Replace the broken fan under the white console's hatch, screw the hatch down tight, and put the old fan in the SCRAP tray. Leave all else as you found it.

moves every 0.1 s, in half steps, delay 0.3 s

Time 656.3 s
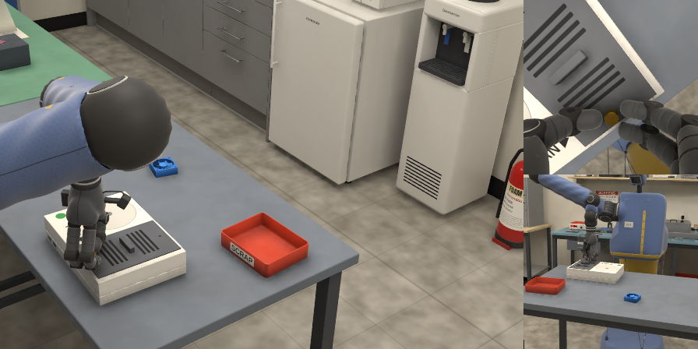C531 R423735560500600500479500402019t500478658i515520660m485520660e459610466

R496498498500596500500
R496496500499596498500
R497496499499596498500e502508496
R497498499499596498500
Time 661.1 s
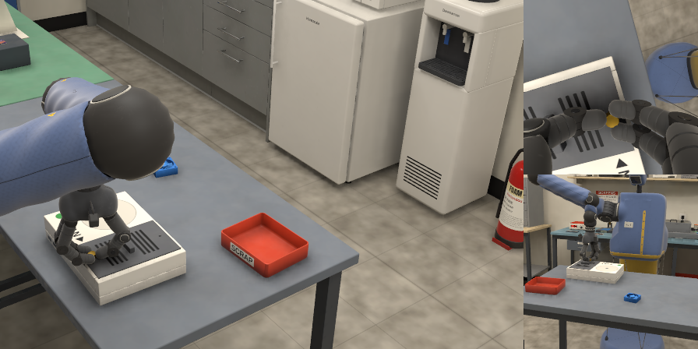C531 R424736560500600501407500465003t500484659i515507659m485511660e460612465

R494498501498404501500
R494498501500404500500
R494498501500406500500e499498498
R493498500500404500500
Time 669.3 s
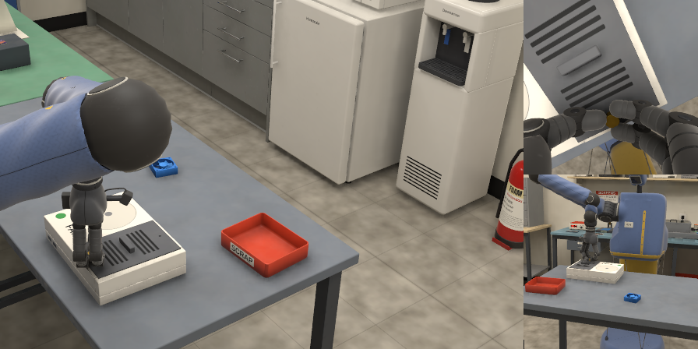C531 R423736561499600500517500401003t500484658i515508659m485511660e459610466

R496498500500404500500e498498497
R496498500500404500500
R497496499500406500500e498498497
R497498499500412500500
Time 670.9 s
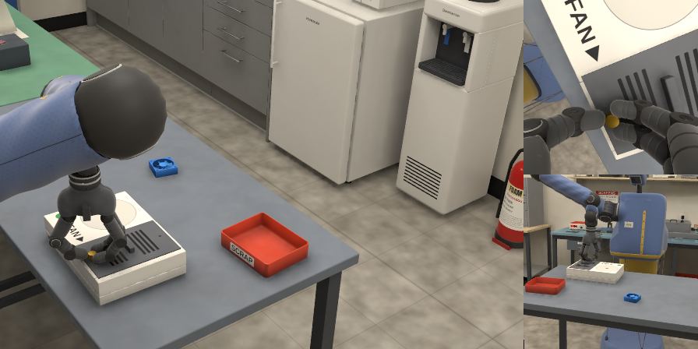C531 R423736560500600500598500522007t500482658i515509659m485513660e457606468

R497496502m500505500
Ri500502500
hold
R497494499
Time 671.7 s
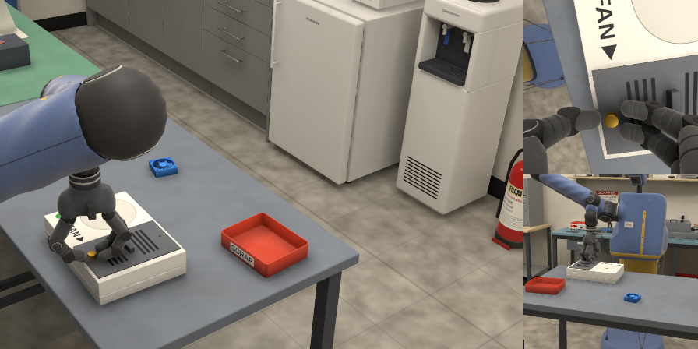C531 R423735560500600500591500540022t500477658i515522660m485522660e457606467

R511490510500572500500e501506495
R514494513500590500500e505510497
R517496513500600500500e507512500
R518498515501604497500e508514502
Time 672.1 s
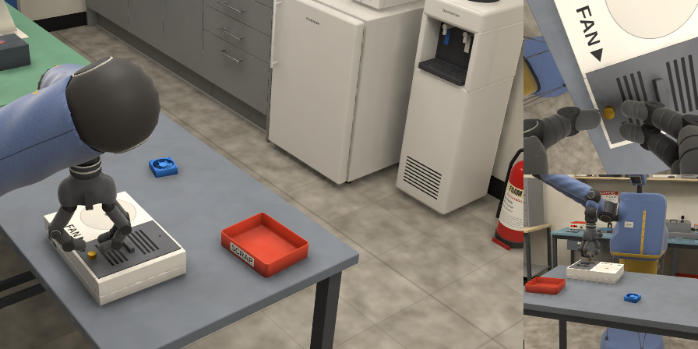C531 R424730561500600499598500519022t500477658i515522660m485522660e455603466

R515498514501604497500e507514500
R515498514502604499500e506516499
R517496513500604500500e508514498
R517498513500602500500e508516502
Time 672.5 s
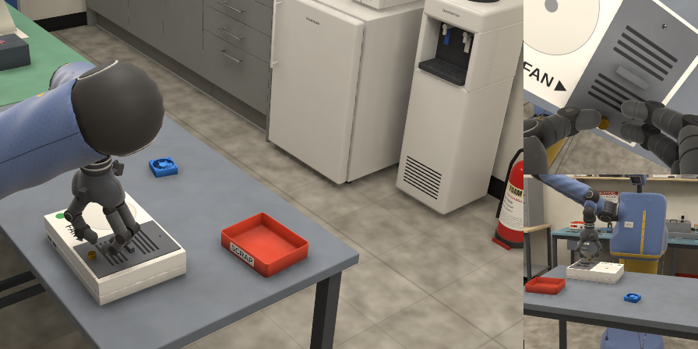C531 R428730564500600500585500447022t500477658i515522660m485522660e456605467

R515498514501602497500e508516502
R514498513501602497500e508516502
R517498513499604498500e508516502
R518496515500600500500e506514503
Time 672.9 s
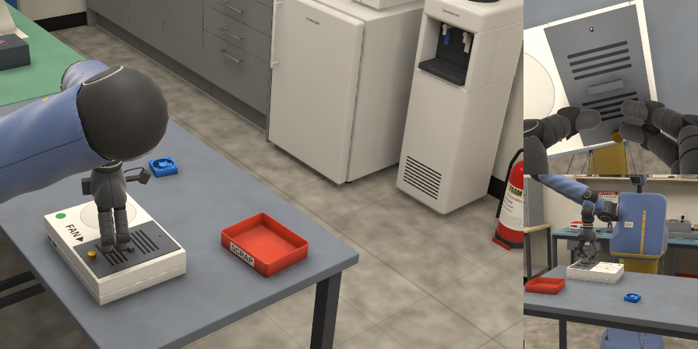C531 R433730567499600500524500403022t500477658i515522660m485522660e458607468

R514498513502594499500e505514501
R512496512501584497500
R507498508499564498500
R504498507500540500500
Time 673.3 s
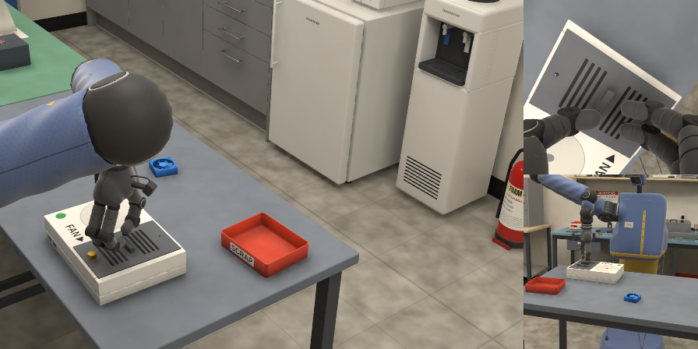C531 R437729570499600500450500413022t500477658i515522660m485522660e459609469

R502498503500520500500
hold
hold
hold
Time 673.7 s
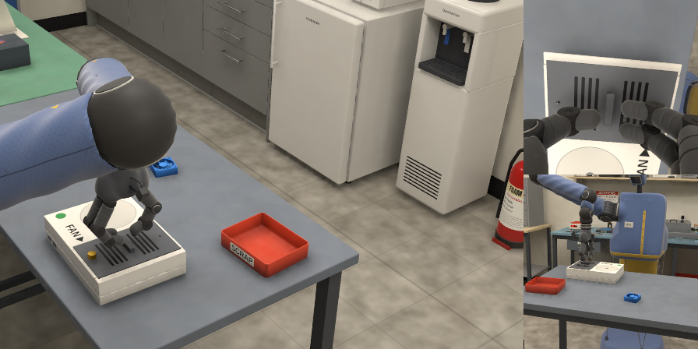C531 R439730572499600500420500441022t500477658i515522660m485522660e460611470

R498512501t500502500i500499500m500499500
R498528501t500504499i500498499m500497499
R498530501t500501500i500499500m500499500e507516505
R498518501t500503499i500498499m500497499
R497506499t500499500i500501500m500499500
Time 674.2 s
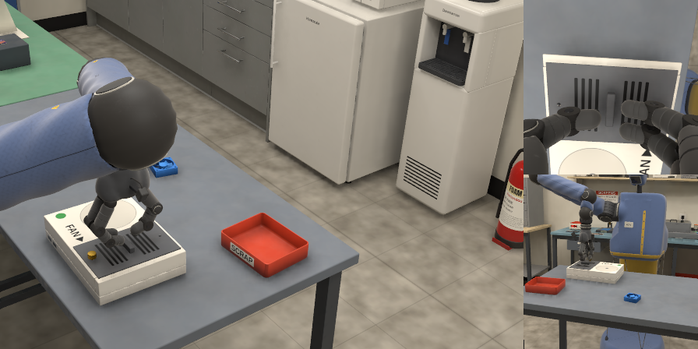C531 R439731572500600500419500441022t500477658i515521660m485522660e460612471

Rt500501500i500499500m500498500
Rt500499501i500500501m500501500
Rm500501500
Rt500503500i500497500m500496500
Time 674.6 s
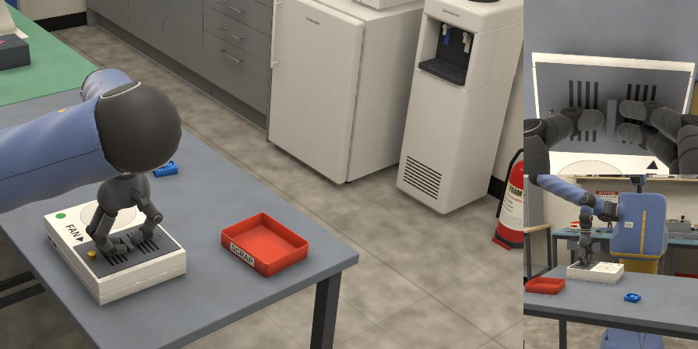C531 R439736572499600500419500441017t500480658i515520659m485519660e461614472

Rt500505500i500495500
Ri500495500m500495500
Rt500504500i500495500m500495500
Rt500498500i500498500m500501500
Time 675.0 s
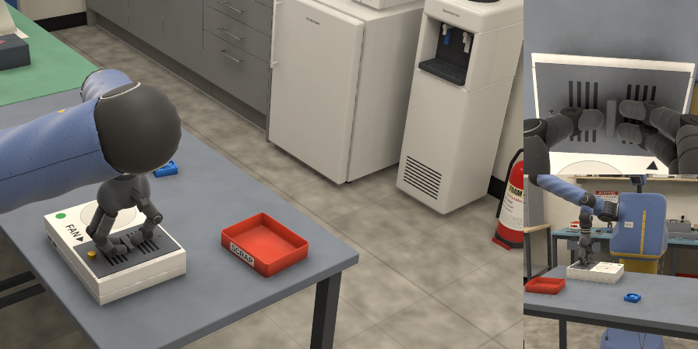C531 R439736572499600500419500441015t500481658i515519660m485518660e461614472

Rt500501499i500499499m500499499
Rt500504497i500497498m500497498
Rt500506496i500496497m500495497
Rt500505497
R497496502498500501500t500506497i500495498m500495498
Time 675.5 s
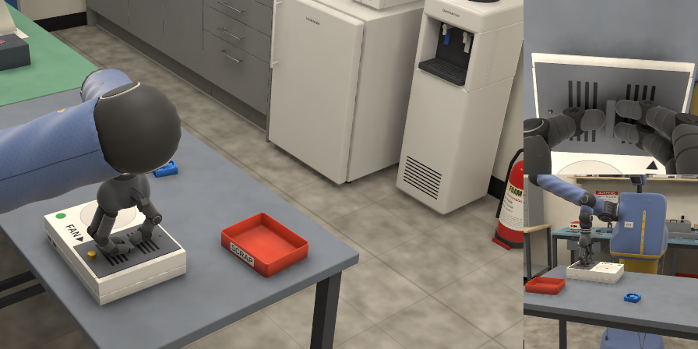C531 R439736572500600500419500441010t500483658i515515660m485515660e461614472

R497494502498500504500t500505498
R498492501496500505500
R497490499497500506500
R498492501498500504500
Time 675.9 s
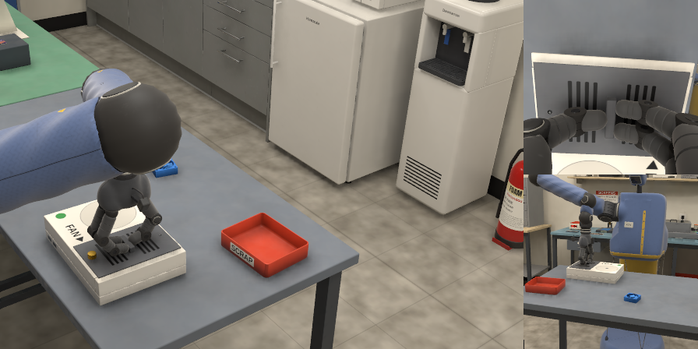C531 R439736572499600499419499441008t500484657i515514659m485514659e461614472

hold
hold
hold
R496488500
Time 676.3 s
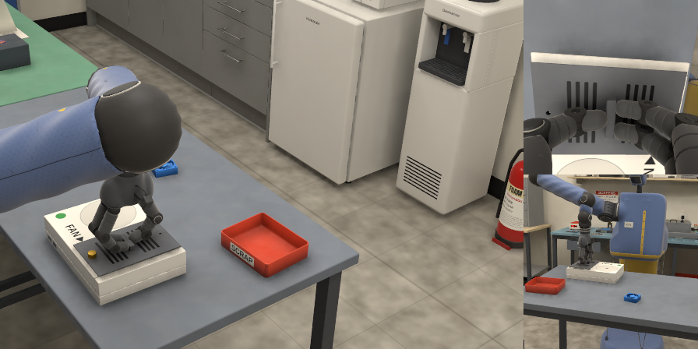C531 R439735572495600497419495441008t500484658i515514660m485514660e461614473

R494478501501500497500
R484474512502500496500
R467476526504500495500
R445484548504500495500e494482550
R428492563502500496500e493482578
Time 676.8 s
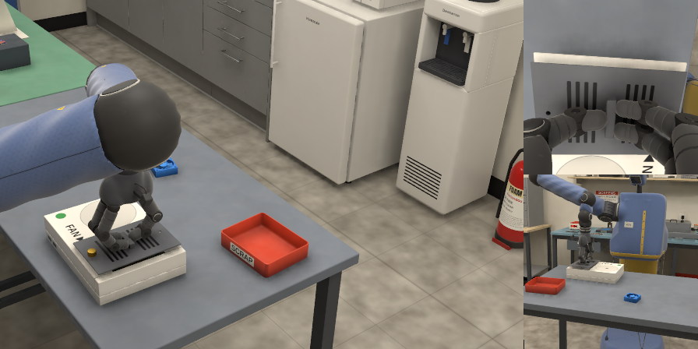C531 R439733572496600498419495441008t500484658i515514660m485514660e461613472

R419496571501500497500e494486592
R420498570e492492588
R434498557e492496574
R446502543e496502556
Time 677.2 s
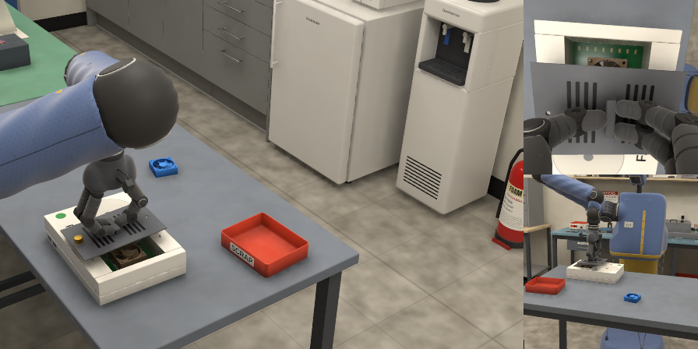C531 R429730581499600500419500441008t500484658i515514660m485514660e459608483

R468512524
R484522512
R496522505
R498516501
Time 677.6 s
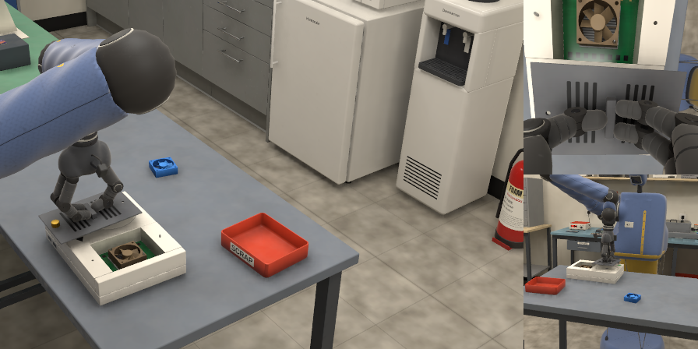C531 R416730593500600500419500441008t500484658i515514660m485514660e457606501

hold
hold
Rt500504498i500496498
R497496499t500501499i500499499m500499499
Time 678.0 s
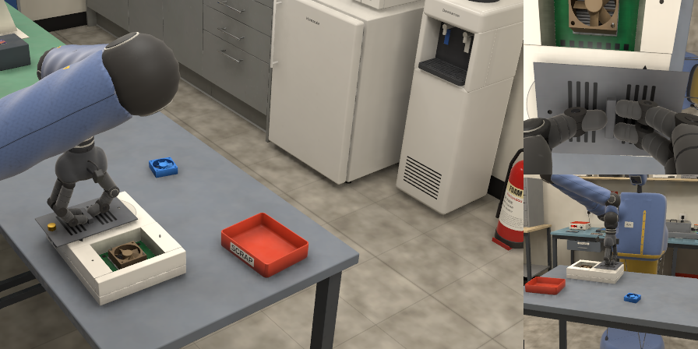C531 R413735595500600500419500441007t500484658i515514660m485514660e458609505

R497494499t500499500i500501500m500501500
Rt500498500i500502500m500502500
R497488502t500497500i500503500m500503500
R497478502t500496500i500504500m500504500
R496460500t500495500i500506500m500506500
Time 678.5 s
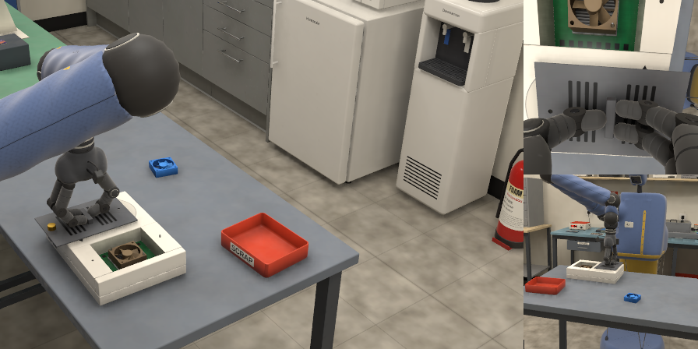C531 R413735595500600500419500441009t500483658i515515660m485515660e458609504

R497448499e489472481
R497454499e488474484
R498468501
R498484501
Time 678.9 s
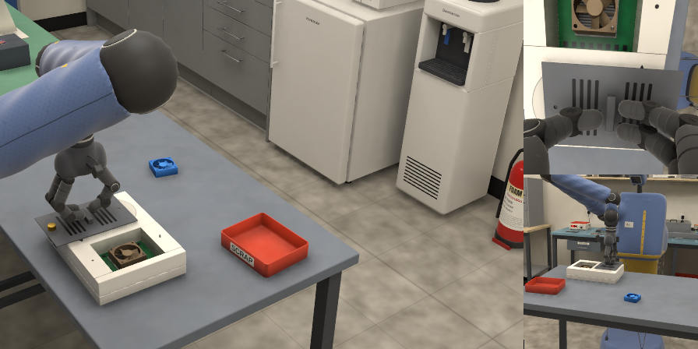C531 R413732595500600500419500441016t500480658i515518660m485518660e457607503

hold
hold
hold
Rt500499501i500501501m500501501
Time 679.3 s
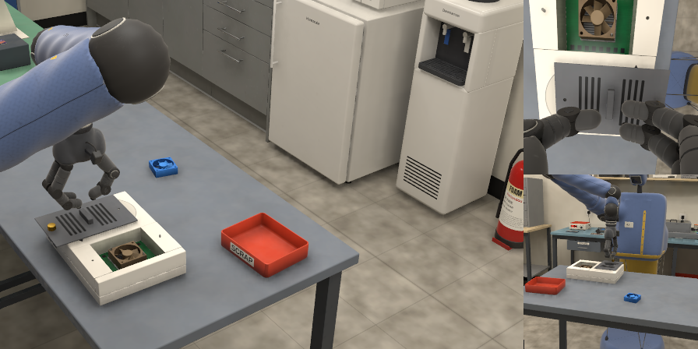C531 R413724595500600500419500441023t500477658i515522660m485522660e455603501

Rt500491508i500508507m500508507
Rt500474518i500529518m500529518
Rt500449520i500546519m500546519
Rt500445510i500552510m500552510
Rt500463501
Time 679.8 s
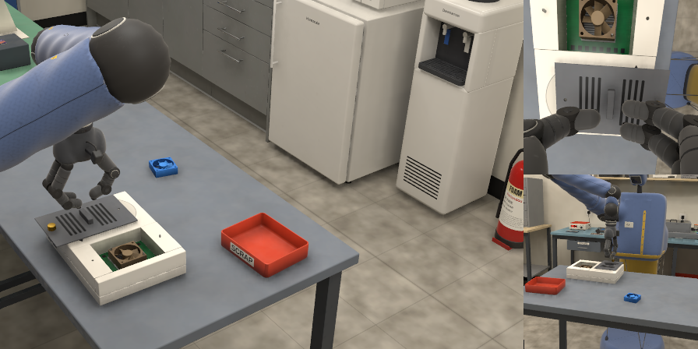C531 R413724595500600500419500441027t500474661i515524662m485524662e455602501

Rt500480496i500518498m500518498
Ri500511498m500511498
hold
Rt500503499i500497499m500497499
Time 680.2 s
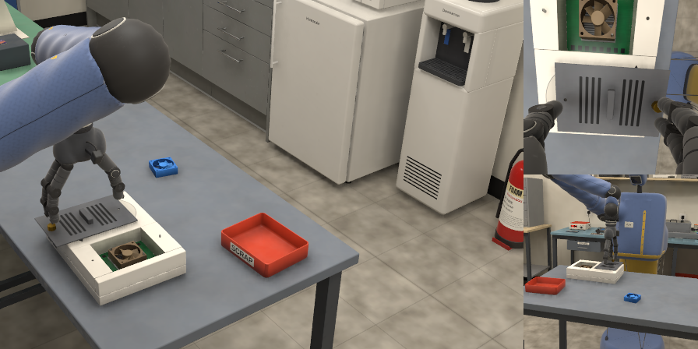C531 R413724595500600500419500441141t500416679i515580680m485579680e455602501

R497498499t500512500i500489500m500488500
R499498498t500512500i500489500m500489500
R504498495t500511500i500490500m500489500
R507498491t500507500i500490500m500489500
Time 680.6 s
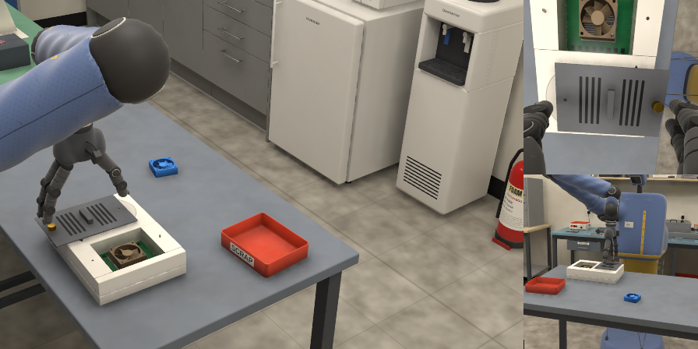C531 R413724595500600500419500441152t500410677i515588679m485588678e455602501

R508498490t500506500i500490500m500489500
R511498487t500506499i500490499m500489499
R514498485t500506499i500490499m500489499
R516498484t500507500i500489500m500489500
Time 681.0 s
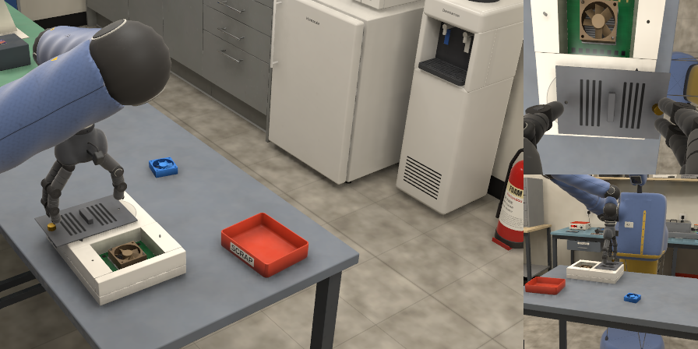C531 R414724594500600500419500441126t500424677i515573679m485572679e455603499

R519496482t500508500i500487500m500487500
R520496479t500509500i500487500m500487500
R520498479t500509500i500488500m500490500e504504467
R522498478t500509500i500495500m500495500
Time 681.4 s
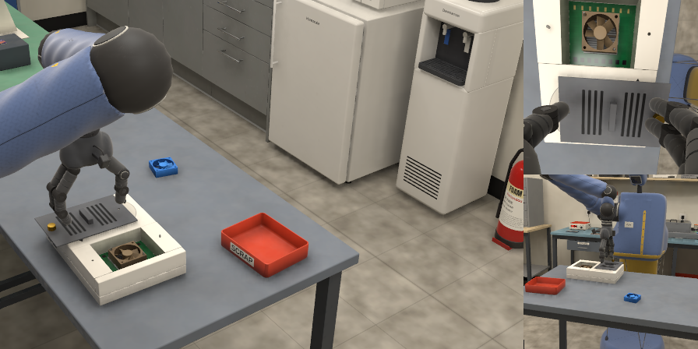C531 R418724591500600500419500441105t500432676i515561678m485558678e456604495

R522498478t500509500i500496500m500497500
R522498478t500509500
R522498478t500501500m500498500
R522496478t500503500i500495500m500496500
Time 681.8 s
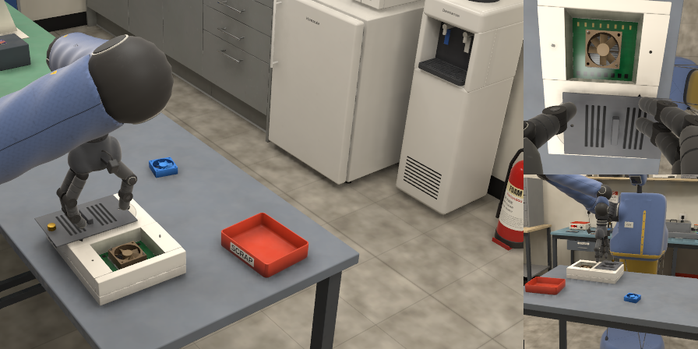C531 R423724586499600500419500441081t500443677i515547678m485546678e457604488

R522498478t500501500i500499500m500499500
R522498478t500506500i500497500m500497500e502506471
R521500481t500503500i500501500m500502500e501504474
R519502482t500503500
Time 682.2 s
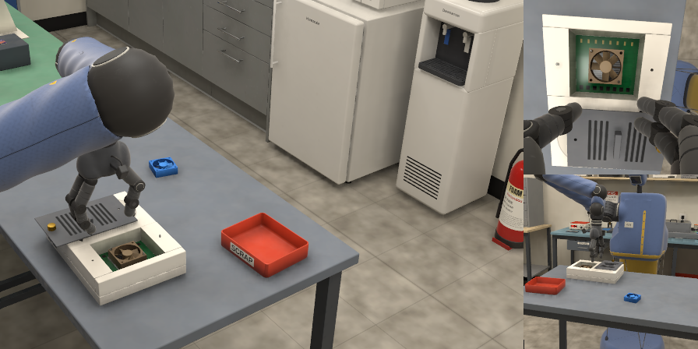C531 R429724581499600500419500441073t500449677i515544678m485544678e458606481

R515506482
R514506485i500501500
R513506486
R510506489
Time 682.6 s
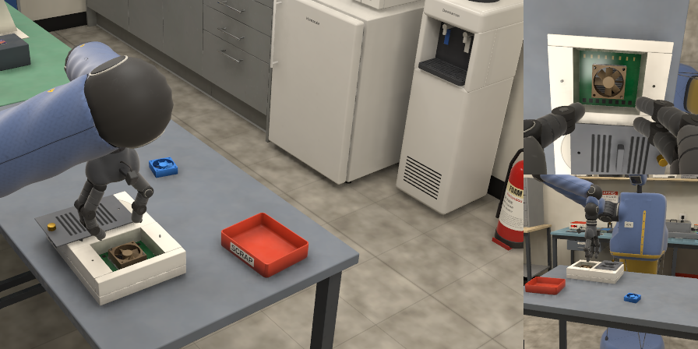C531 R434724577500600500419500441068t500453677i515543678m485543678e458607475

R508504490
R507504491
R505504493
R502502496
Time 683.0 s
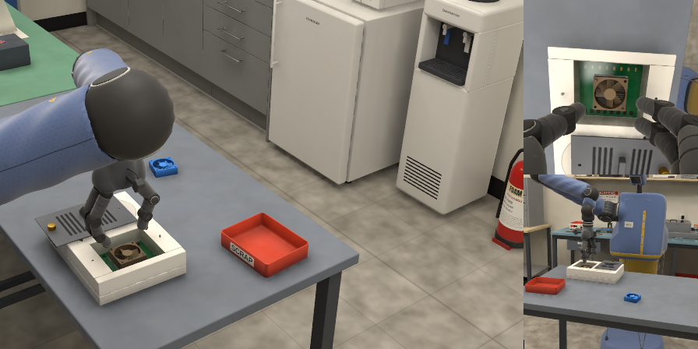C531 R437726574499600500419500441068t500454677i515544678m485544678e459609472

R501500497
R499498498
hold
hold
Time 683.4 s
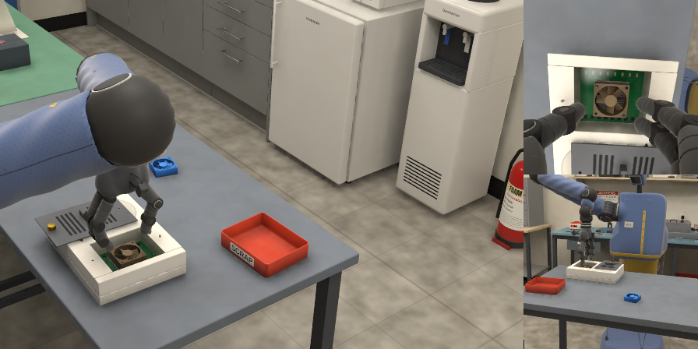C531 R439727572500600500419500441068t500454677i515544678m485544678e460610470

R497512499t500504500i500496500m500496500
R496528500t500503500i500498500m500498500
R496536500t500506499i500495500m500495500e509518507
R498534501t500501500i500499500m500499500
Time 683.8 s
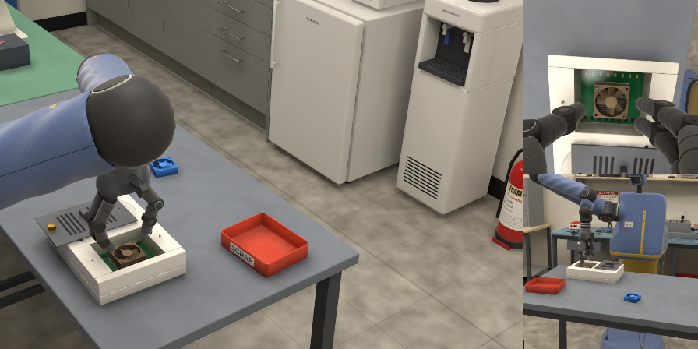C531 R439728572500600500419500441068t500454677i515544678m485544678e460611470

R497524499t500505499i500496499m500496499
R497516499t500500501i500499500m500499500
R497506499t500504500i500497500m500497500
Rt500499501i500500501m500500501
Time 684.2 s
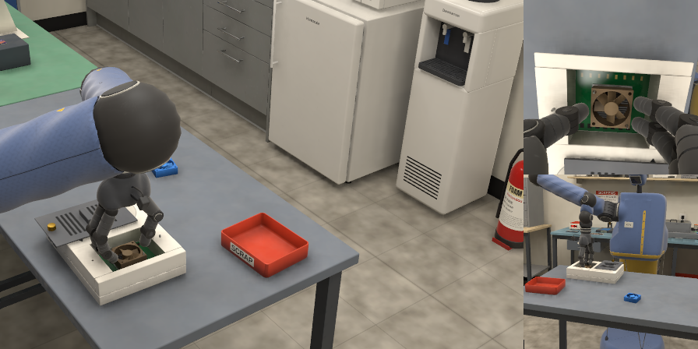C531 R439736572500600500419500441060t500459676i515540678m485541678e461614472

Rt500499500i500501500
hold
Rt500505500i500496500m500496500
Rm500495500
Rt500501500i500495500m500495500
Rt500502499i500499499m500498499
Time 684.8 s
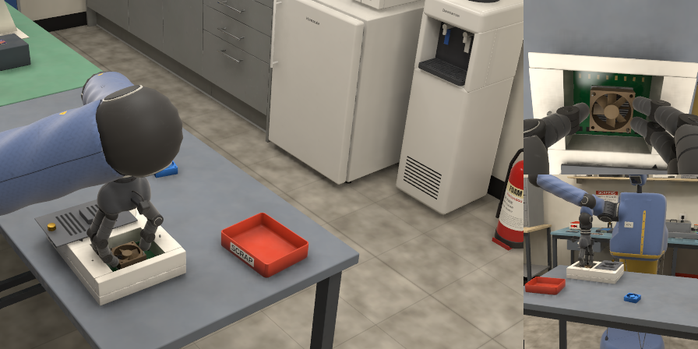C531 R439737572500600500419500441057t500459677i515539678m485539678e462615472

Rt500507498i500497499m500496499
Rt500512498i500494499m500494499
R497496502t500511498i500493499m500493499
R497486502t500511498m500492499
R496474500i500492499
R497466499m500492498
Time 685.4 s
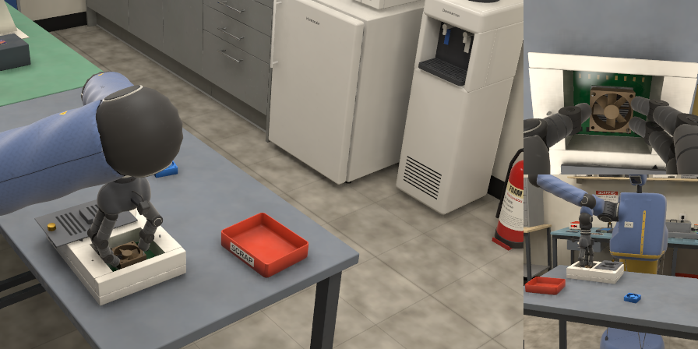C531 R439737572500600500419500441052t500462677i515537678m485537678e462615472

R498464501
R506458503500502500500
R521456508500506500500e490482492
R550468517500514500500e494488501
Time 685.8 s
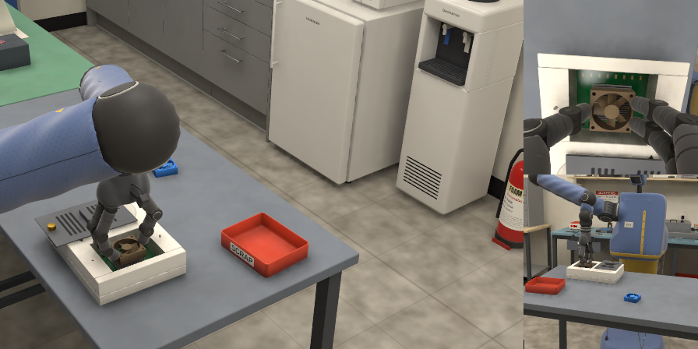C531 R439732572500600500419500441051t500463677i515536678m485536678e461613471

R576484527499522498500
R595498532499528498500
R604502534500530500500e509516527
R604500534500530500500e508512533
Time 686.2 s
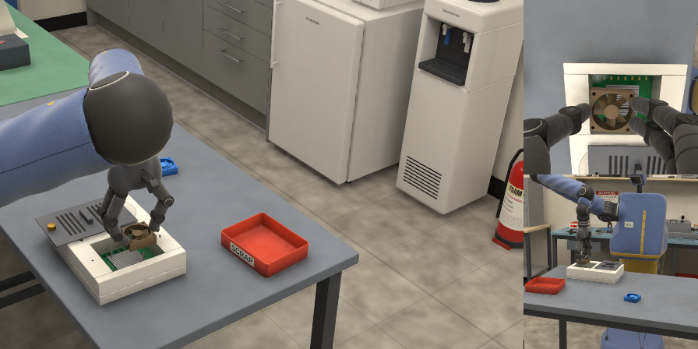C531 R447725574500600501415500447051t500463677i515536678m485536678e459609470

R601498534501530497500e508514537
R601500534500530496500e510518541
R604500534500530496500e509518548
R604502534501530497500e508518553
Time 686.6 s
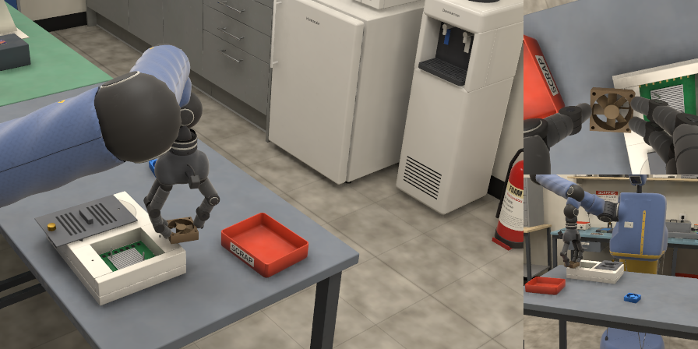C531 R470726582498600500406498467051t500463677i515536678m485536678e461612476

R601502534501530497500
R595500532501528497500
R583498528500524496500
R560498520500518496500
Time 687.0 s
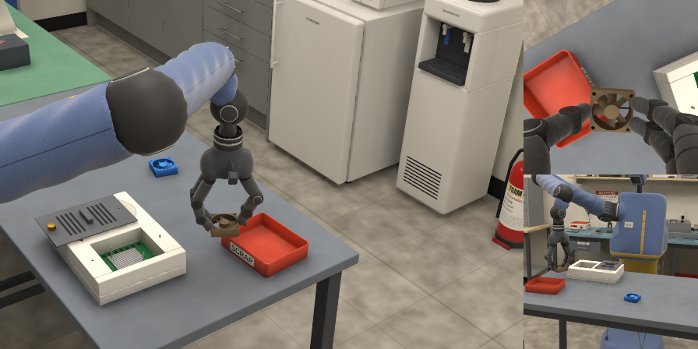C531 R493726589498600500401498489051t500463677i515536678m485536678e462615486

R536498514501512497500
R516498507501506497500
hold
hold
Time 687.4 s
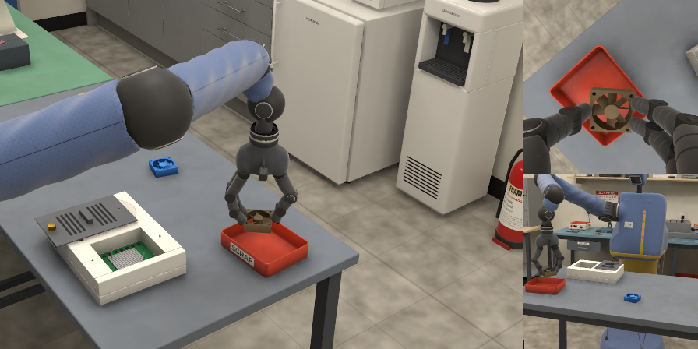C531 R509727595499600500400499505051t500463677i515536678m485536678e463618497

R497496499
R497498499
R498512501
R498530501e505516513
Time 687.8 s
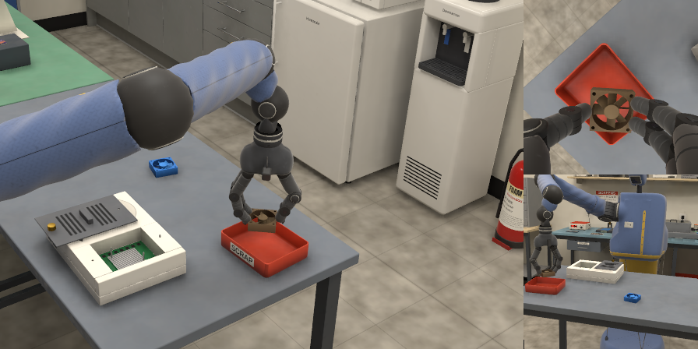C531 R511727595500600500400500507051t500463677i515536678m485536678e463619498

R500552500
R500564500
R499560498
R497542499
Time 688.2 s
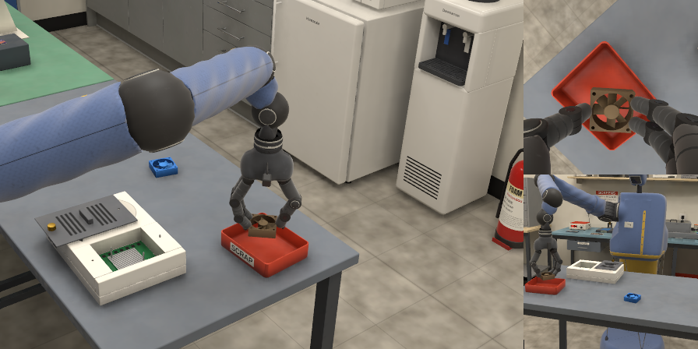C531 R511732595500600500400500507051t500463677i515536678m485536678e463620499

R496522500
R496514500
hold
hold
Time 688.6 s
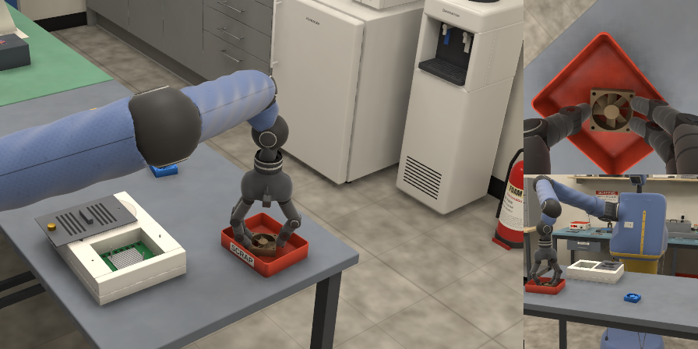C531 R511744595500600500400500507051t500463677i515536678m485536678e466627499

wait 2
R497500499t500508499i500494499m500494500
R497496499t500503500i500498500m500498500
R497496499t500499500i500501500m500501500
R497494499t500498500i500502500m500502500
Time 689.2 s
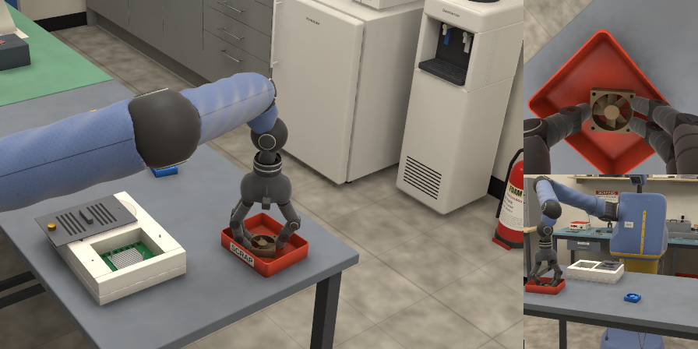C531 R511744595500600500400500507051t500463677i515536678m485536678e466628499

R496482498t500497500i500503500m500503500
R496468500t500496500i500504500m500504500
R489456509t500494500i500506500m500506500
R480454521500496500500
R464466545500492500500e489482544
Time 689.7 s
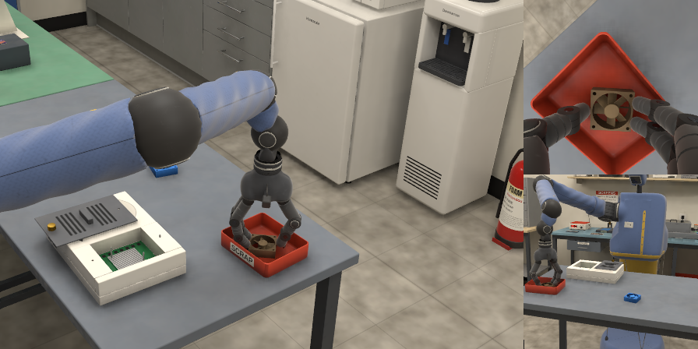C531 R511742595500600500400500507057t500460677i515539678m485539678e466627499

R446484566498490501500
R434494581497486499500
R431498584500486500500
R431496584502486499500
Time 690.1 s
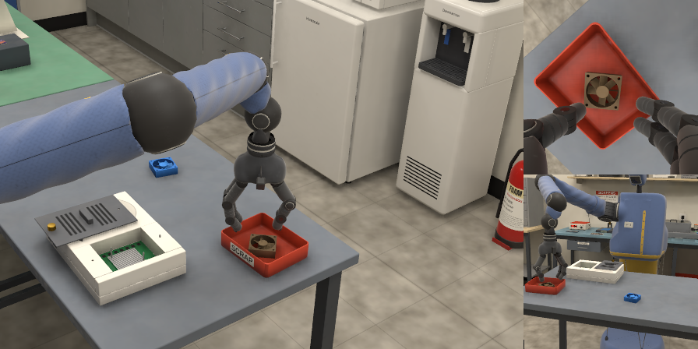C531 R506735602500600501400500503067t500455677i515544678m485544678e464623502

R431496584502486499500e481500574
R431496584500486500500e477498579
R430496587500486500500e476504581
R430498587500486500500e475510580
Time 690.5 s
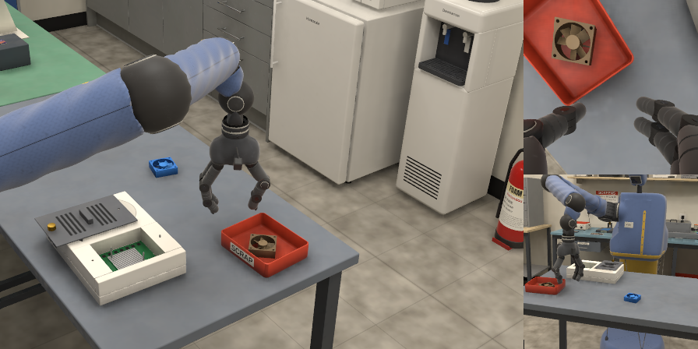C531 R492735620500600500400500492067t500455677i515544678m485544678e461622516

R431498584501484502500e471508577
R433496583501484502500
R429496585502486499500
R429498585502486499500
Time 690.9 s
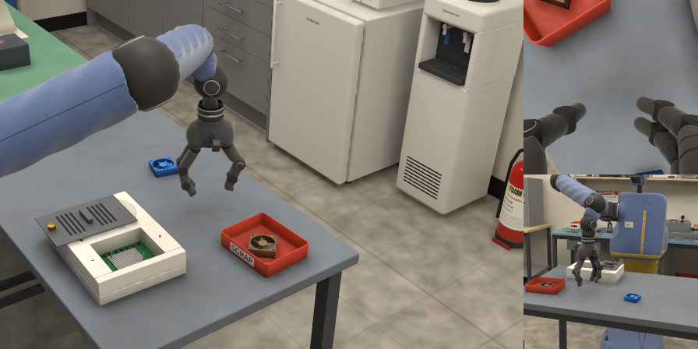C531 R477735638500600499402500482067t500455677i515544678m485544678e455621533

R430496587502486499500
R430498587500486500500e450510585
R431498584500486500500e446510585
R438498576502486499500e450510573
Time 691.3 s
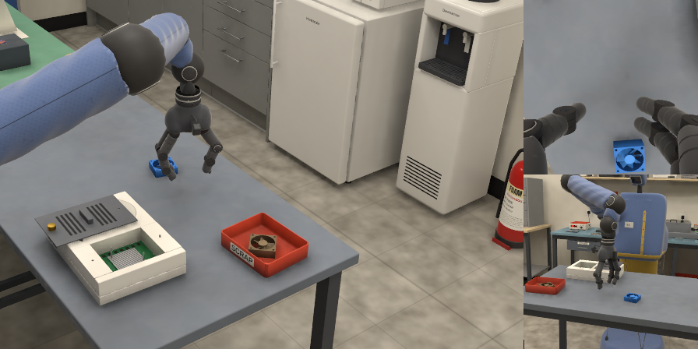C531 R463735657500600500404500471067t500455677i515544678m485544678e447622549

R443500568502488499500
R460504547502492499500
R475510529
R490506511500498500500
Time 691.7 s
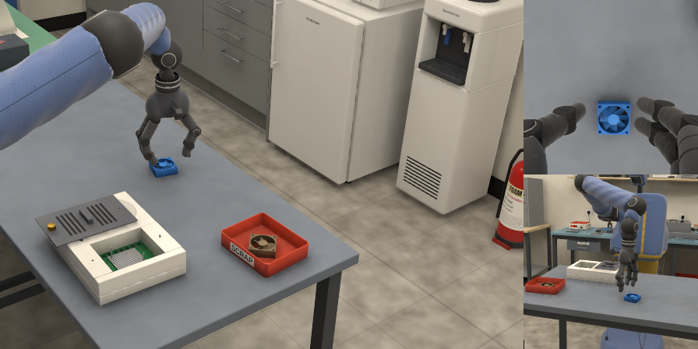C531 R449735674500600500408500461067t500454677i515544678m485544678e436622566

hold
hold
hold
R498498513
